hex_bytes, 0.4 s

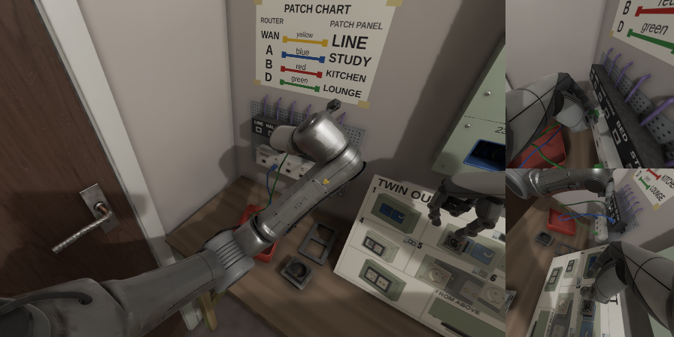R 389 361 289, 10 99 -3, -57 8 82, 11, tips 15 31 134, 16 70 136, 7 47 80, -11 43 71. L 118 344 567, 37 71 59, 85 -1 -52, 1, tips 17 -38 134, 18 -63 135, 7 -49 67, -11 -47 60. Base. Head 19 37. Camera 1429, 0 60 80, 100 0 0

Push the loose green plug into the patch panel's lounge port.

800800800800800800E3980080080080080080080080080080080080083D80683C7FC7C2802FFF800800800800800800800800800800800800800800800800800
